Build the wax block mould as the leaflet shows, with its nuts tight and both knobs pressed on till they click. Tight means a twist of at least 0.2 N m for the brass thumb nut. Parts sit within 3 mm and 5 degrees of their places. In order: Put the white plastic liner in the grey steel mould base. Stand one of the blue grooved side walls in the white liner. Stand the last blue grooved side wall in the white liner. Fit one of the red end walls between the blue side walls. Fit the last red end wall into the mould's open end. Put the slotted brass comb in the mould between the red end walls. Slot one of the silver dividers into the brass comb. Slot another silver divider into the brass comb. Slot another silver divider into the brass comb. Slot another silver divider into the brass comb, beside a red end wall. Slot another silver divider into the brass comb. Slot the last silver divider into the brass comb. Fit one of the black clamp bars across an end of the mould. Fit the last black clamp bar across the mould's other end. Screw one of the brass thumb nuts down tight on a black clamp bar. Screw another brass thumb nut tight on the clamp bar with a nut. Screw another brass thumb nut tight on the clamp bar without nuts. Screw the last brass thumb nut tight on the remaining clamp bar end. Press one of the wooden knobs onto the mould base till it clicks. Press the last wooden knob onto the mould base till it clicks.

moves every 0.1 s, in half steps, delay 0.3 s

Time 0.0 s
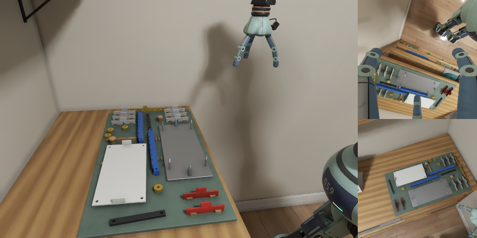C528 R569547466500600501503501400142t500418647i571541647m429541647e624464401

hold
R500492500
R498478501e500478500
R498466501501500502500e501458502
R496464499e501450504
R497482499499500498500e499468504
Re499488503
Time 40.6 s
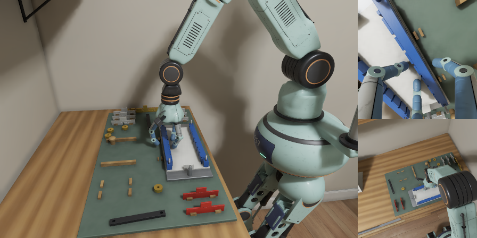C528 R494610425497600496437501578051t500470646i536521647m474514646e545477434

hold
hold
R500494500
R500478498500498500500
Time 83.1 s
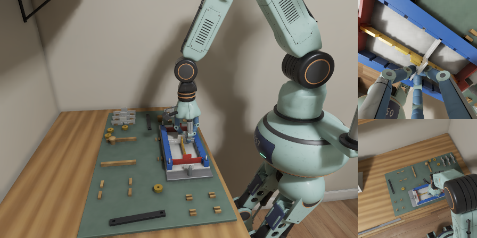C528 R510610431506600496484505599002t500489646i506505645m493505645e550472437

R500464518502510500500t500497500i502501500m497501500
R496466540504520499500i504502500
R493476565505534497500i505502500m496502501
R493490585507546496500i505501501m496502501
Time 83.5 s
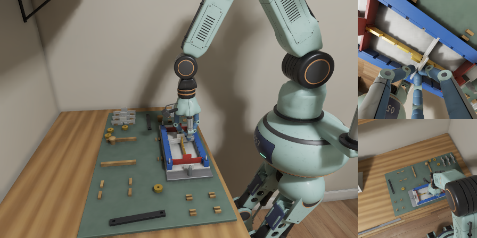C528 R510605431506600496485505599005t500487646i508506646m492505645e554469438

R491498598510552498500t500499500m497501501
R490500604512556498500m498501501
R491500608514558497500
R489500608514558499500
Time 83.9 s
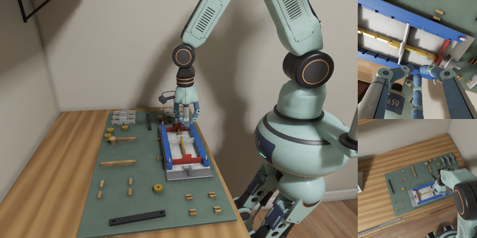C528 R509601444507600498509501600013t500484646i512508646m488507645e556468443

R490502604514554499500m499500500
R489504600513552502500
R490508584511544502500
R494512562510532500500
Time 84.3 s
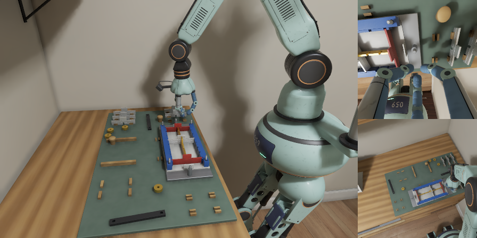C528 R507601468508600503550493587016t500483646i514508646m486508646e554470452

R496514533506518501500
R498514511
R500508500502502500500
R500504500
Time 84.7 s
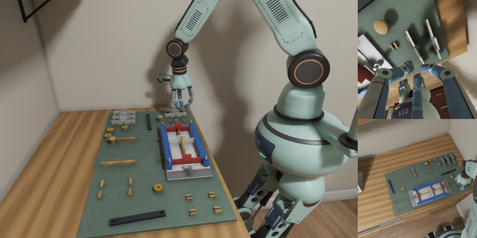C528 R506603487510599507576488564016t500483646i514508646m486508646e550474461

hold
R500500500
R500502500
R498510500496500501500
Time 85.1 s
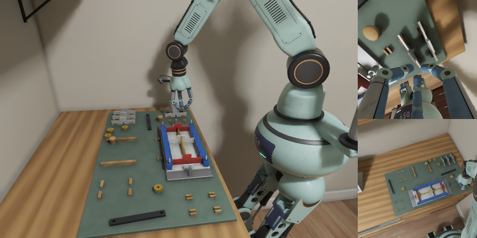C528 R506604488510599508577487562016t500483646i514508646m486508646e550474461

R496518501490500500500
R498524500
R500528500496500499500
R500526500
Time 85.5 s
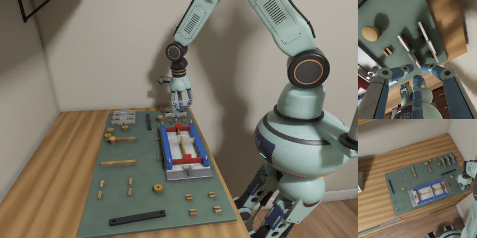C528 R505606488510599506577489563016t500483646i514508646m486508646e549475461

R500522500
R502516500
R500508500
hold
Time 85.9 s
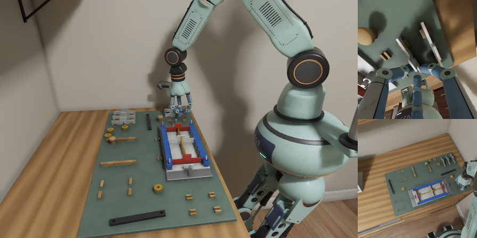C528 R505611488510599503577490563016t500483646i514508646m486508646e546479464

hold
Rt500504500i496498500m503498500
hold
Rt500505500i496498500m504498500
Rt500505500i495497500m500501500
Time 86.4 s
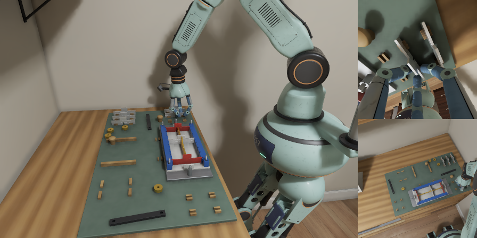C528 R505613488510599503577490563015t500484646i513508646m486508646e544480464

Ri500500499
Rt500501500i498499499m501499500
Rt500503498i493495496m507496497
Rt500508496i487492493m513492494
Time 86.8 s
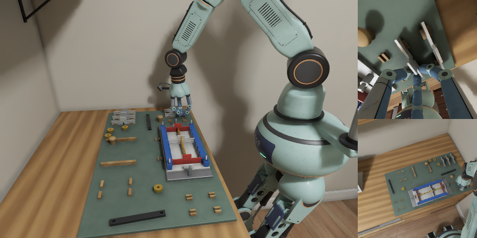C528 R505613488510599503577490563009t500489647i511507648m487507647e545480464

R500500500t500510494i483490490m515491491
R502484498i483490489m510495494
R501466496t500509495i483490490m510495494
R501452494t500507496i486492492m508496495
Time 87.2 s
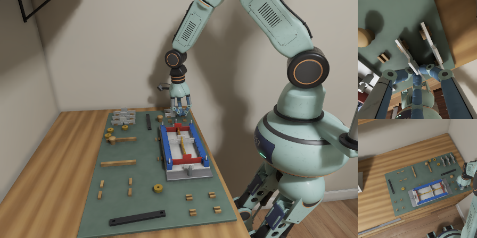C528 R505613488510599503577490563002t500492645i510506647m493503644e545480464

R502446489t500505497i489493494m506498497
R502446479
R503454463500500502500t500506497
R507468433
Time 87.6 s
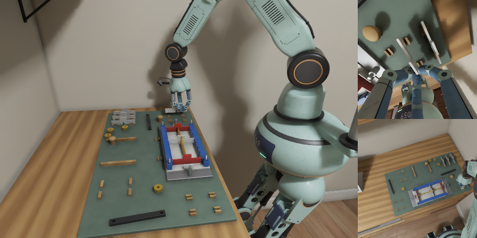C528 R505603487510599503577490563001t500492645i510506647m493502644e550474462

R510482408498500502500
R512492398499500504500i488493493m507497496
R513498393499500504500t500508496i487492492m508496495
R513500391497500505500t500509495i485491491m509496494
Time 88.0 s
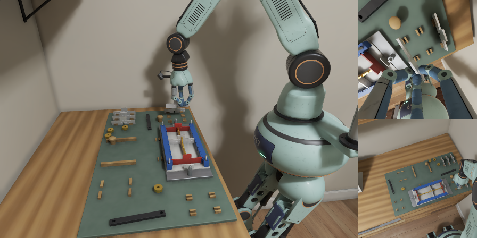C528 R506596476509600503577491563001t500492645i510506647m493503644e555469456

R511500394m510496494
R511500392497500505500t500509495
R513502393
R513506400496500503500
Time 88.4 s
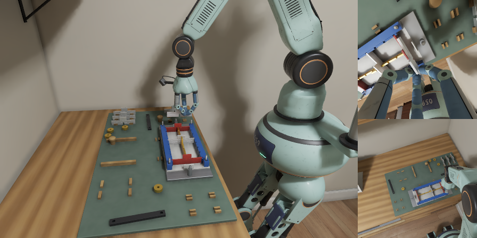C528 R509596452505600502577494563001t500492645i509506647m493502644e560466446

R509512411497500505500
R506526436
R504534460
R502530481
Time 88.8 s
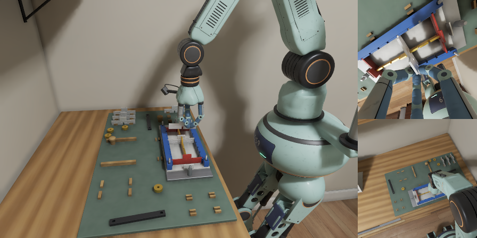C528 R512597429502600502577497563001t500492645i509506647m493502644e562464437

R499518494t500508496i487492492m508497495
R500510500t500506497i489493494m506498497
hold
hold
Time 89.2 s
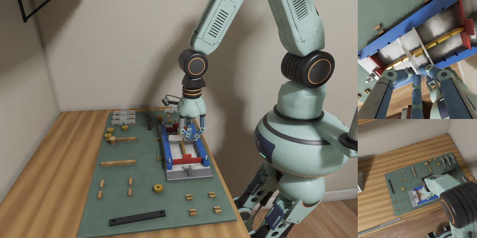C528 R512603421501600501578498563001t500492645i509506647m493502644e558467432

hold
R500498502505498503500
R500494502512496508500
R500494500514494507500
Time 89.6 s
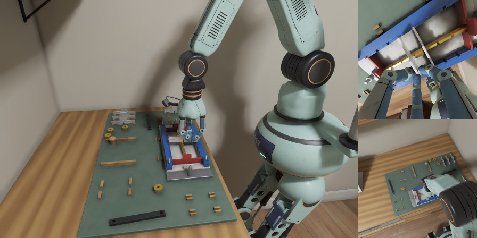C528 R512603421501600501577499563001t500492645i510506647m493502644e557468432

R500496498514494507500
R500502498509496504500
R500506500
hold
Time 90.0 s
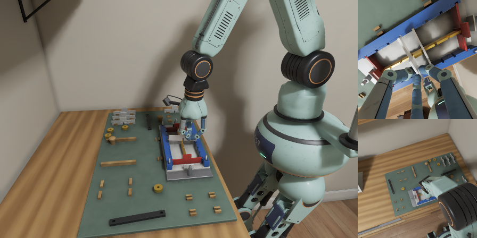C528 R512603422497600508575497566001t500492645i510506647m493502644e559467430

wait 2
R500502498
R497506496500498500500
R497508495
R498506498500498500500
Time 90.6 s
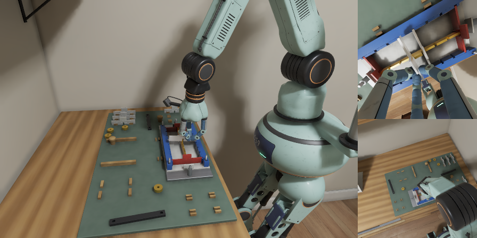C528 R512603422495599511575496566001t500492645i510506647m493502644e559467429

R499504504
R499504506
R499502506
R500502502
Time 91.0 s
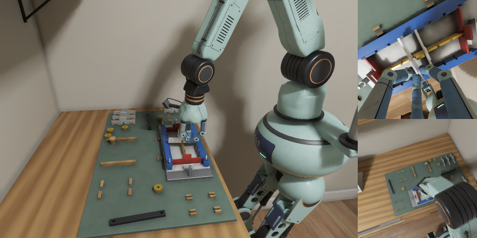C528 R512605421495599511574496567001t500492645i510506647m493502644e558468429

R501504496t500506497i490492493
R501504494
R501502494500498498500
R502500500
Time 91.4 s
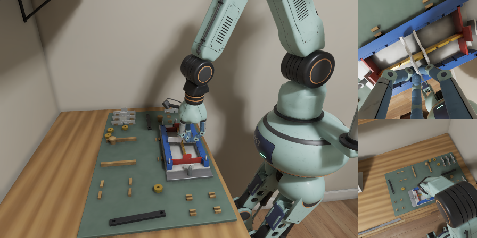C528 R511605422495599511574496567001t500492645i509506647m493502644e557468429

R503502504502502498500
R501502506501502496500
R499502504501502496500
R500500502501500496500
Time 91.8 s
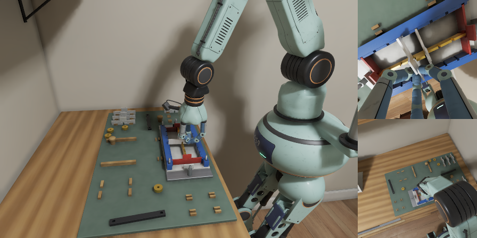C528 R512606421496599511573496568001t500492645i510505647m493502644e557469428

R501502496
R501502494500498498500
R501502496499496496500
R498502500501500496500
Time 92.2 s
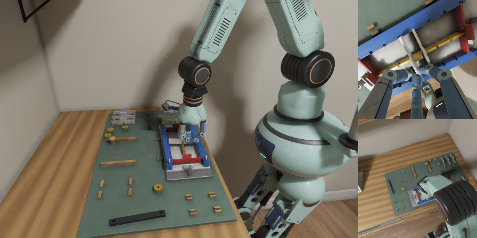C528 R512606422499599512574493567001t500492645i510505647m493502644e555469428

R497502505501504496500
R498504502501504496500
R500504500501500496500
R498504498
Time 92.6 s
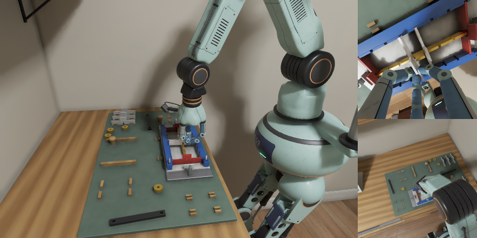C528 R512607421502599512573491568001t500492645i510505647m493502644e554470428

R496504499
R496504499
R496504501i489493494
R500504500
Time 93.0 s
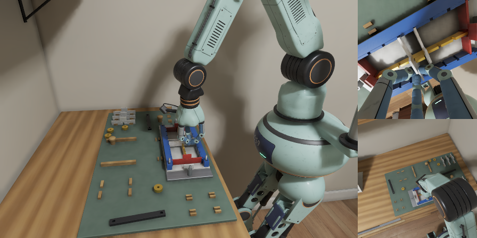C528 R512607422505599513573488567001t500492645i510505647m493502644e553472428

R502506500
R502508500
R500510500
hold
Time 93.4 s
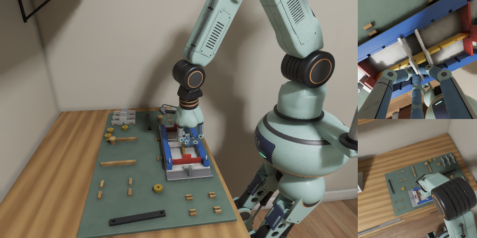C528 R511608421504599513573488567001t500492645i510506647m493502644e552472427

hold
Rt500505497i490493494m506498497
Rt500502499i495497498m503499499
Rt500499500i501500500m499500500
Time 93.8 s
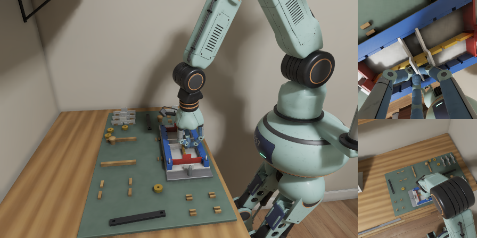C528 R511610421504599513573488567001t500492645i509506647m493502644e551473427

Rt500498500i502501500m498501500
Rt500498500
hold
Ri501500500
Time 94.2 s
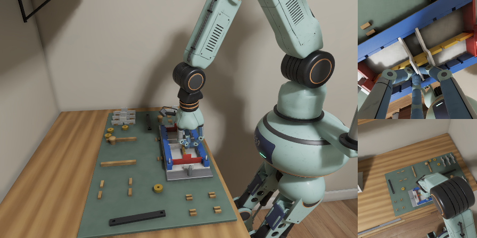C528 R511610421504599513573488567004t500491646i510506647m492502644e551473427

hold
Rm500501500
R500488500i502500500
R500472500t500498500i503501499m499501500
R499460506t500495500i505502499m496503501
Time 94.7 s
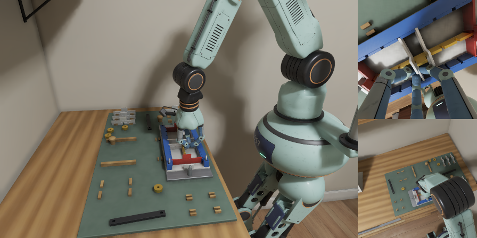C528 R511610421504599513573488567006t500489645i511507647m491503644e551473427

R497456517t500495501i503502500m495504502
R494466540498502500500t500496501
R489484567496502501500m497503502
R484496591496502501500m498502501
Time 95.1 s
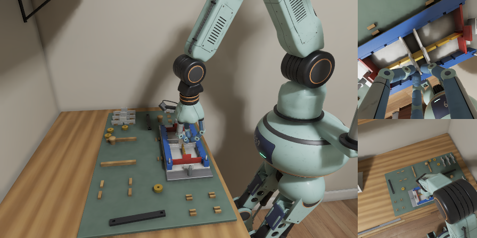C528 R511603422504599513573488567012t500486646i515508646m489505645e555470428

R480498602496502503500t500499500i500499500
R480498606496502503500
R480500606496502503500
R480500606496502503500
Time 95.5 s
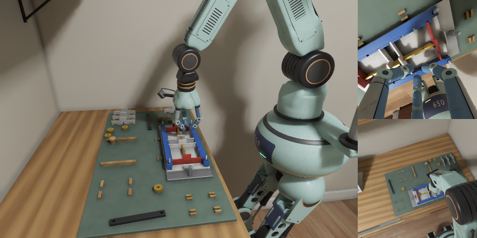C528 R508600439504599510574491566018t500483646i516509647m486508646e557467436

R480500606496504503500
R481500608497504505500
R481500608497502505500
R480500606496502503500
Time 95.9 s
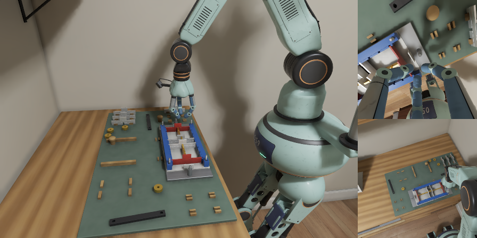C528 R504600465502600505576495565019t500483646i516508647m485509647e555469450

R480500604496502503500
R485506589496502503500
R489512567
R492514540
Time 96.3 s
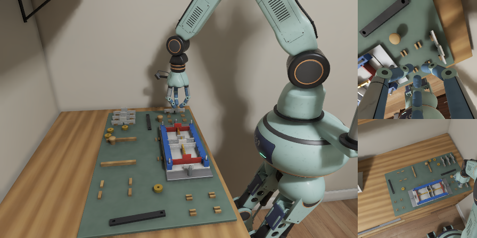C528 R499600488499600502577499564019t500483646i516508647m485509647e552473462

R495514515
R498510502
hold
hold
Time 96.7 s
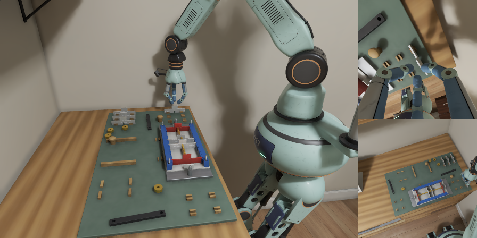C528 R498602498499600501577500563019t500483646i516508647m485509647e550476467

R500510500500502500500
R500522500
R500526500
R500526500
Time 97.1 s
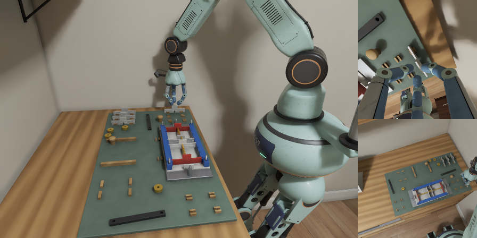C528 R498603498499600501578500563019t500483646i516508647m485509647e550477468

R500518500
R500508500
hold
hold
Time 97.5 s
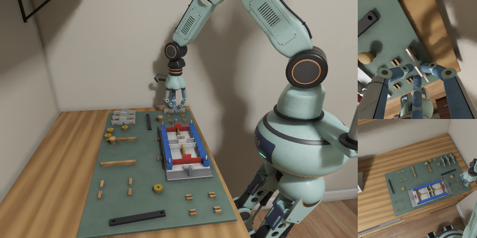C528 R498609498499600501578500562019t500483646i516508647m485509647e547479469

Rt500505500i495498500m504498500
hold
Rt500505500i495498500m504497500
Rt500505500i495497500m505497500
Rt500505500i495497500
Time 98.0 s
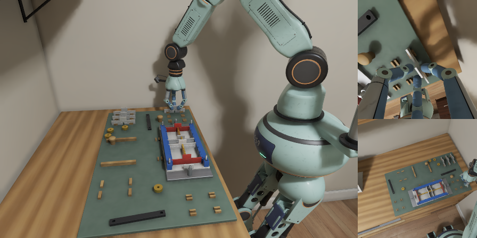C528 R498609498499600501578500563017t500484646i515508647m486508647e546480469

Rt500499500i500500499m505497500
Ri500500499m506497500
Rt500505498i492495496m506497497
Rt500515493i481489489m515492489
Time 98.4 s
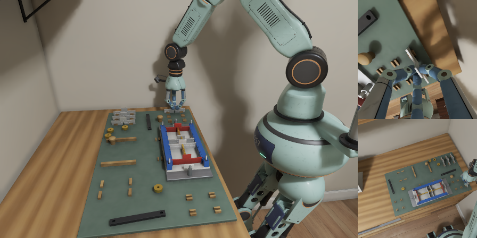C528 R498609498499600501578500563006t500490647i510506648m490505647e547480469

Rt500521488i472485480m523488480
R500498500t500521486i471483477m525487478
R500484500t500520487
R500466498i472483478m524487480
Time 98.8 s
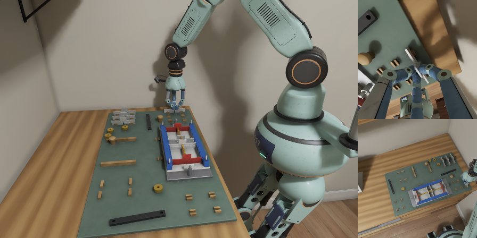C528 R498609498499600501578500563001t500492646i509505647m494502646e546480469

R500450492
R501446484
R503452465500500498500
R505462442501500496500
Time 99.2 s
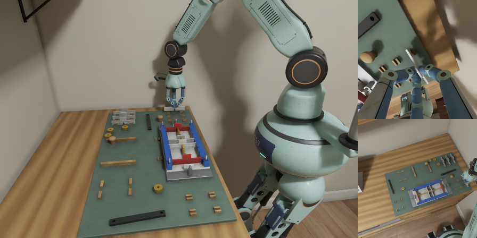C528 R498606498499600501578500563000t500493645i509505647m495502645e548478468

R506478417501500494500
R508492396
R508498388499500494500
R508498388499500494500
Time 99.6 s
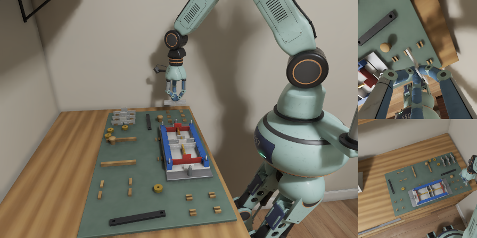C528 R498595490500600502578499563000t500493645i509505647m495502645e554471462

R511500390499500494500
R510500388499500494500
R509502390499500494500
R506506399499500496500
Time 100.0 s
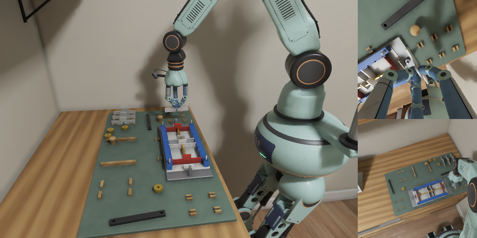C528 R500594464504600502578496562000t500493645i509505647m495502645e556468449

R506514419499500496500
R505522442
R502522469
R500516490
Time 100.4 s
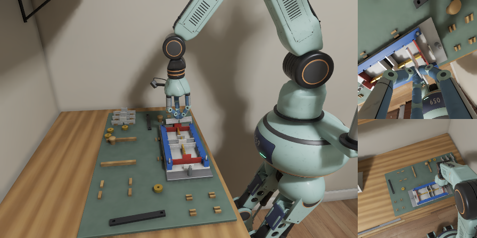C528 R502595443507600502578493562000t500493645i509505647m495502645e556468441

R500510500
hold
R500500500
hold
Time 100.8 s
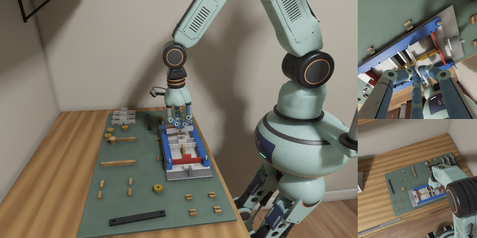C528 R503599435509600502578492562000t500493645i509505647m495502645e553470438

hold
R502502500504496501500
R504504497507494503500
R502506498506496501500
R502506500
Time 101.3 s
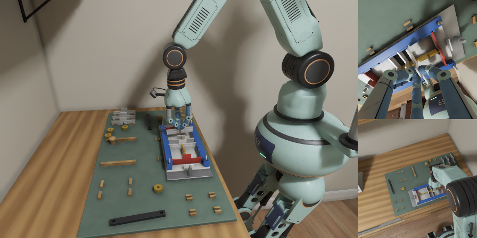C528 R503600435508600502578492563000t500493645i509505647m495502645e553470438

R501506504
R499504506
R499502506
R499502504
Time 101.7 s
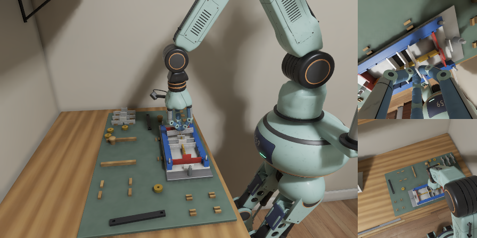C528 R503601435508600506576490564000t500493645i509505647m494502645e553470437

R500502502
R501502496
R501502494500500502500
R499502494
